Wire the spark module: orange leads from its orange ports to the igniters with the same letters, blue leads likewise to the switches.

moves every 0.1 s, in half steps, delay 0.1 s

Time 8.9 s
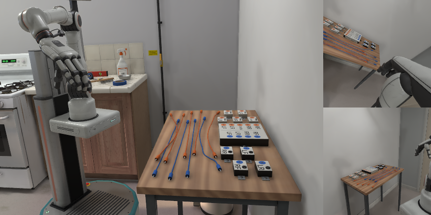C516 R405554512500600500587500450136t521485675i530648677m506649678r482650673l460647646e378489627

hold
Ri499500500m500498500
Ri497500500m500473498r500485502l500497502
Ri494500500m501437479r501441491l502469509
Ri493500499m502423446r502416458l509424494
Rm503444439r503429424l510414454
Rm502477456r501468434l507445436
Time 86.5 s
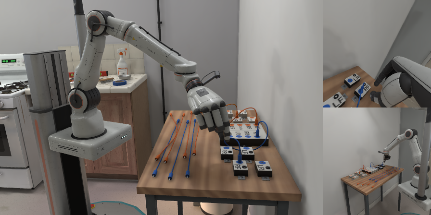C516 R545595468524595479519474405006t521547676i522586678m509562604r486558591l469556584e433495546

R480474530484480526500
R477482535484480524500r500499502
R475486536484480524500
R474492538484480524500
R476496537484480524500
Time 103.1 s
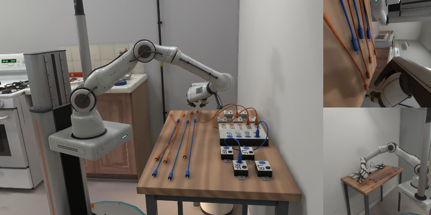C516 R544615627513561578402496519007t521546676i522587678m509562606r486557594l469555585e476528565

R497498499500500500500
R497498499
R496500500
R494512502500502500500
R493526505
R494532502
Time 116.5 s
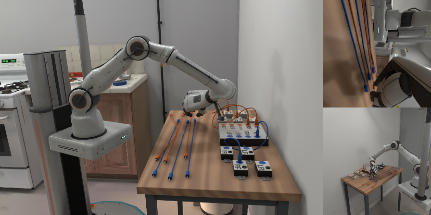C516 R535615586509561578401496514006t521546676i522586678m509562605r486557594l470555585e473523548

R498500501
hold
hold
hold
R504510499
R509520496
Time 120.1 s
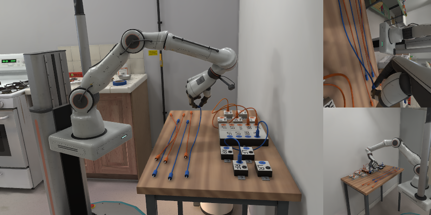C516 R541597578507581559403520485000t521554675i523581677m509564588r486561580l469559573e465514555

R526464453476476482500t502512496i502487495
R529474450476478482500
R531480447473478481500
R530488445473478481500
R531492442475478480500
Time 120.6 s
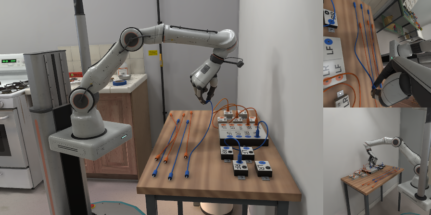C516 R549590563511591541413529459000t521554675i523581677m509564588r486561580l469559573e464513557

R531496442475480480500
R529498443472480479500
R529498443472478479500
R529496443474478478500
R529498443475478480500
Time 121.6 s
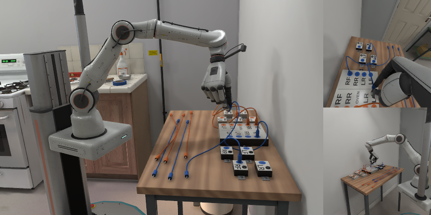C516 R567590530536593506451524416000t521554675i523581677m509564588r486561580l469559573e454505558

R526512442473480481500
R526520442473480481500
R524528447474478478500
R518540454474478478500
R512548465475480480500
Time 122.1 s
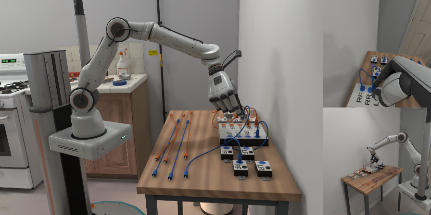C516 R576596514552585493473509404000t521554675i523581677m509564588r486561580l469559573e451503556

R505552481483486485500
R500544494490492491500
R497524499
hold
R497500499499500498500
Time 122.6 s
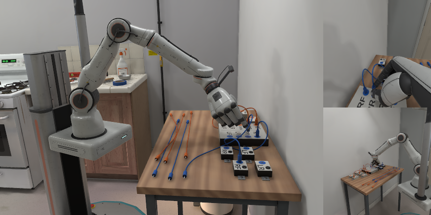C516 R578606511560579490483500401000t521554675i523581677m509564588r486561580l469559573e453504556

Rt501508498i501492498
Rt501505499i501496499
Rm500500501
hold
Rm500500502
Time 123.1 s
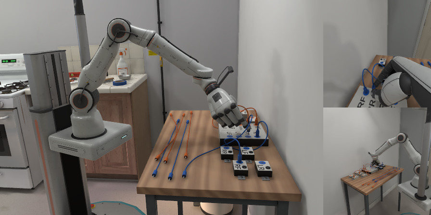C516 R578606511561579489483500401000t521554676i523582678m509564589r486561580l469559573e453504556

R497496497
hold
hold
hold
R497504503496500501500t501506498i500493498
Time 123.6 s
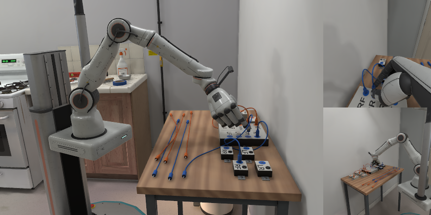C516 R578606510561579489483500401000t521554676i523582678m509564590r486561580l469559573e453504556

R498510505494500502500m500500499
R499512503496500501500i501493498
R497508499
R496508500t501507498
R496508500
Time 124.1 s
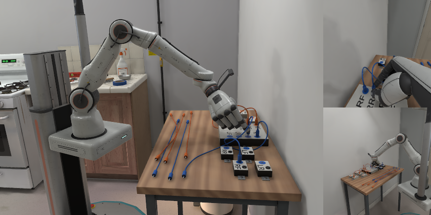C516 R578609511559579487483497402000t521554676i523582678m509564589r486561580l469559573e455505556

R497512499
R497518499i501492498
R496516500t500509497i501490497
Rt500511496i501489496
Rt500513496i502487496
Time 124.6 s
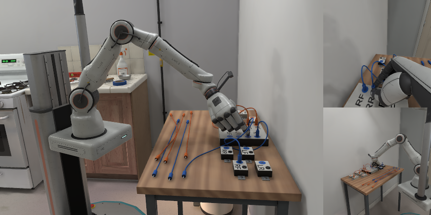C516 R578611511560579487483497402000t522555675i523581678m509564589r486561580l469559573e456506556

Rt500514495i502485495
Rt501518493i503480492
Rt502526490i505471488
R498508501t502527489i505471487
R498512501
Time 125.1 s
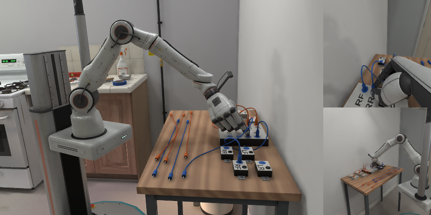C516 R578611511560579487483497402000t523556675i527580678m509564589r486561580l469559573e456506556

R497514499i502471487
R501510497i492474488
R498512501
R499512503
R501510504i500477489
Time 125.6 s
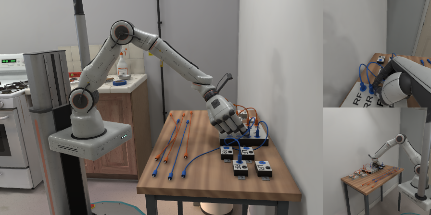C516 R577613511560579487482497402000t518565672i529574676m509564589r486561580l469559573e456506556

R501512502t503490505i493508502m500498516r500496514l501496512
R501516502t503493505
R498520501501500502500
R497524499t502494504
Rt502501499i502487496m500500499r500501499l500501499
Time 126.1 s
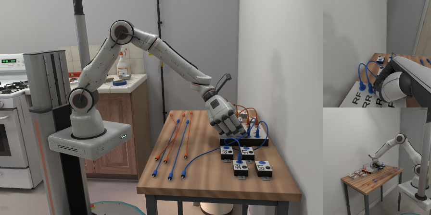C516 R576613511560579487483497402000t521566674i523584678m509562605r486557593l470555584e456506556

R499522498t503513494i504475491m500500495r500500496l501501496
R499510498t503521489i505467486r500500496
R502496499t503522490m500500495r500500496l501501496
R502494499501500502500m500500496r500500496l501501496
Rm500500496r500501496
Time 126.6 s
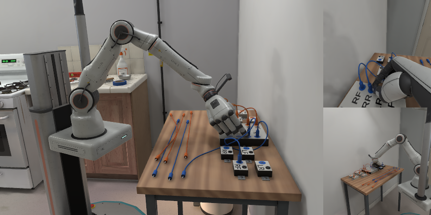C516 R576613511559580487483497402000t522566673i527579678m509562598r486557588l470557579e456506556

R497498499t499494503i496498500m500500507r500500506l500499506
hold
Rt499492502i497497500
Ri500494500
Rt500494501i501494500
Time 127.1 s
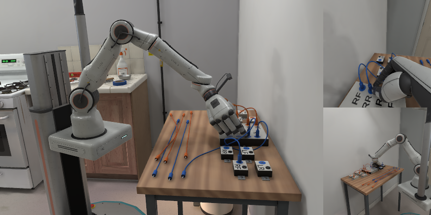C516 R576613511559580487483497402000t521560675i523579679m509562605r486557594l470556585e455506556

Rt500503499i501493497l500500499
Rt500502500i500498498
Rt500496501i500503499
Rt499490501i499507500l501500500
Rt499488501i499507500
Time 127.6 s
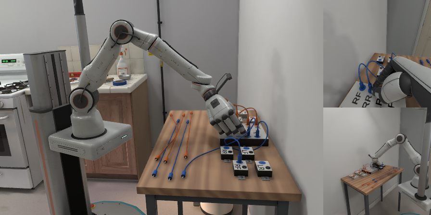C516 R576613511559580487483497402000t522557676i523579678m509562605r486557594l470556584e455506556

Rt499488501
Rt499490501
Rt498492501
Rt498493501
Rt497494501
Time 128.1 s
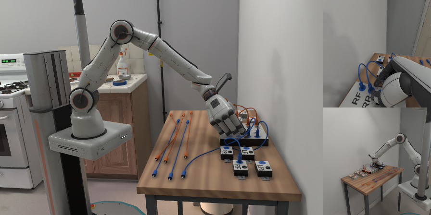C516 R576613511559580487482497402005t523547676i522584678m509562605r486557594l470556584e455506556

Rt497495501
R498498501
R501496502t497496501
R504488500t497497501
R508478499
R510472498t500502500
R510472498t502504499
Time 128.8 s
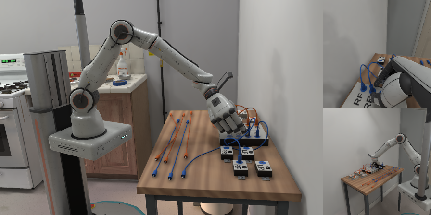C516 R578610511559580487483497402009t519543677i522584678m509562605r486557594l470556584e455506556

R508480499
R504488499
Rt500501500
hold
hold
R499498498
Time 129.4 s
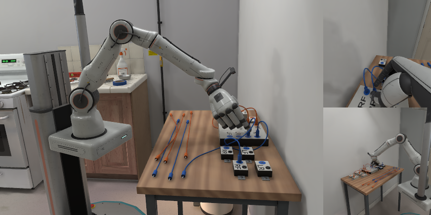C516 R580607511559580487483497402004t521548676i522584678m509562605r486557594l470556584e455506556

R501496497
R501496497
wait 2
Ri500499500
Rt500504500i500495500
hold
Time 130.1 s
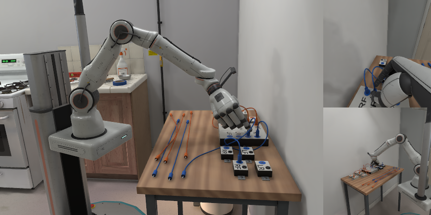C516 R580607510559580487483497402004t521548676i522584678m509562605r486557594l470556584e455506556

Rt500505500i500495500
Rt500504500i501495500
Rt500504500i501495500
Rt500501499i500498499
Rt501506498i501494498m500500498r500500498l500500499
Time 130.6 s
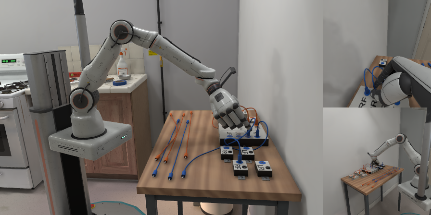C516 R580606510559580487483497402000t521553677i523578679m509562605r486557594l470556584e455506556

Rt501511496i502489496m500499495r500500496l500500496
Rt501515496i502485495r500500496l501500496
Ri502486495m500500495r500500496l501501496
Rm500500495r500500496l501501496
Rr500500496
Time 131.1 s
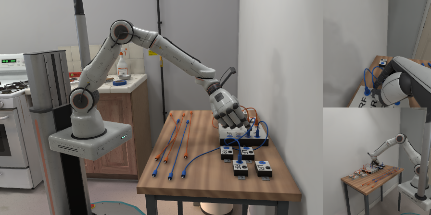C516 R580606510559580487483497402000t521554676i523576678m509561599r486557589l470556580e455506556

Rt501509497i502491497m500500496r500501496l500501497
Rt500507498i501492498m500500496r500501496l500501497
Rm500500496r500501496l500501497
R496500500t501508498m500501496r499501496l500501497
hold
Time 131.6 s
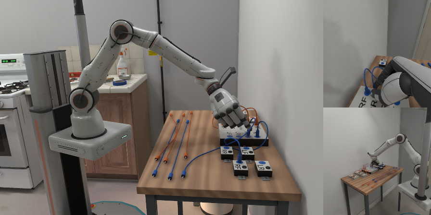C516 R580606510559580487483497402000t521553677i523576679m509561593r486558582l470558574e455506556

R494502500t501509497i502491497m500502498r499502498l500501499
R493506499t501511497i502490497m500502498l500501499
R495508498t501513496i502488496r500502499
R496510500t501515496i502486495r500502499
R496514500t501516495i502485494
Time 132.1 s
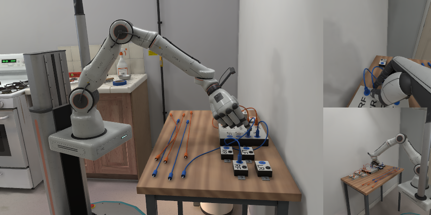C516 R580607510559579487483497402000t522553677i524576679m509564589r486560580l469559572e455506556

R495516498t501518494i503483493
R495518498
R493520499
R493522499
R495524498
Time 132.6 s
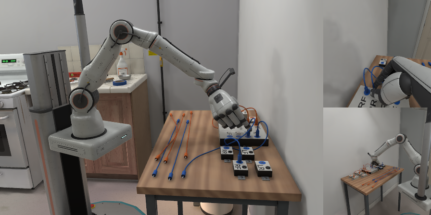C516 R580607511560579487483497402000t524554677i525576678m509564589r486561579l469560572e455506556

R495526498
R497522499
R497524499
R496528500
R497530499
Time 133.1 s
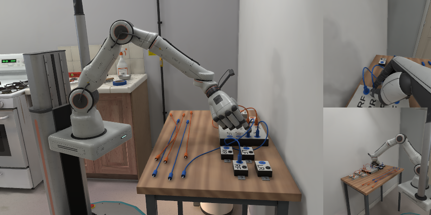C516 R579609510560579487483497402000t524554677i525576678m509564589r486561579l469560572e456506556

R497534499
R497536499
R497538499
hold
R497526499
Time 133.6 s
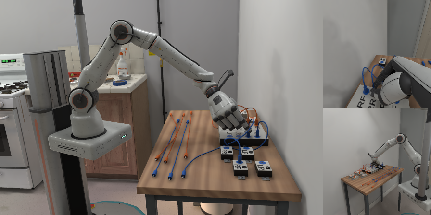C516 R579609510561578487483497402000t525554677i525576678m509564589r486561579l469560572e456506556

R499510498
R499504498
hold
R499506498
hold
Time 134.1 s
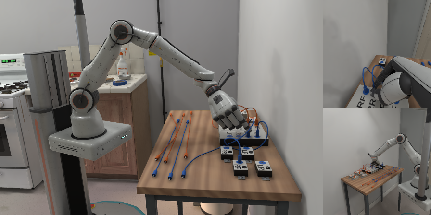C516 R579608510559579487483497402000t523554677i524576678m509564589r486561579l469560572e455506556

hold
R497506499t499514495i501486495m500499502r500500501l501499502
R497504499t499504498i500497498m500498507r500496504
Rt498495500i498508500m500499509r500495509l502496508
R497502499t498493500i498510500m500499512r500498508l501498507
R487492501t498492500i498511500r500500506l500499505
